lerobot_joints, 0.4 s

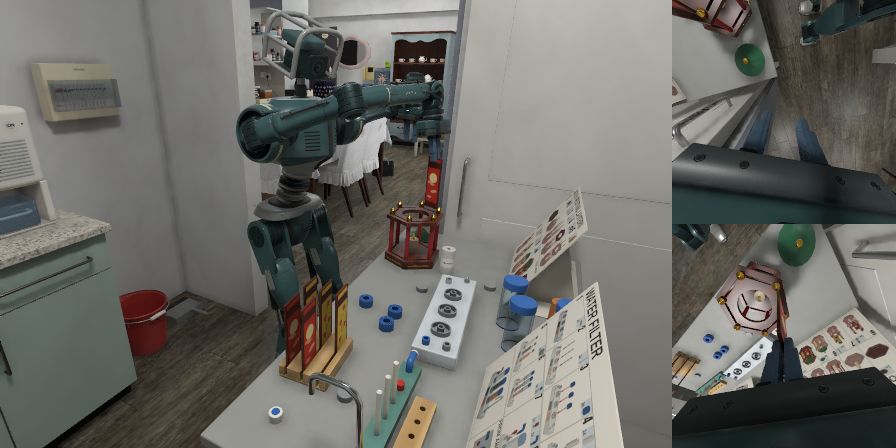R joints 112 -17 -96 54 102 -92 89, 482 140 1166, 20 -6 -98, 33 94 1, 4. L joints 133 84 -101 128 -66 111 -62, 290 340 1183, 0 0 -100, -94 34 0, 36. Torso joints 465. Base. Camera 982 -1076 1436, -55 75 -37, 80 60 1
{"right_j1.pos": 112.1, "right_j2.pos": -16.5, "right_j3.pos": -96.2, "right_j4.pos": 54.1, "right_j5.pos": 102.3, "right_j6.pos": -92.1, "right_j7.pos": 89.0, "right_grip.pos": 4, "left_j1.pos": 133.0, "left_j2.pos": 83.5, "left_j3.pos": -101.3, "left_j4.pos": 127.9, "left_j5.pos": -66.0, "left_j6.pos": 111.3, "left_j7.pos": -61.6, "left_grip.pos": 32, "t1.pos": 464.7, "forward.pos": 0.0, "left.pos": 0.0, "turn_left.pos": 0.0}

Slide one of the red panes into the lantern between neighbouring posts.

{"right_j1.pos": 111.8, "right_j2.pos": -15.8, "right_j3.pos": -98.6, "right_j4.pos": 56.5, "right_j5.pos": 103.4, "right_j6.pos": -89.6, "right_j7.pos": 90.2, "right_grip.pos": 0, "left_j1.pos": 133.1, "left_j2.pos": 83.5, "left_j3.pos": -101.3, "left_j4.pos": 127.8, "left_j5.pos": -65.9, "left_j6.pos": 111.4, "left_j7.pos": -61.6, "left_grip.pos": 33, "t1.pos": 464.2, "forward.pos": 0.1, "left.pos": -0.2, "turn_left.pos": 0.0}
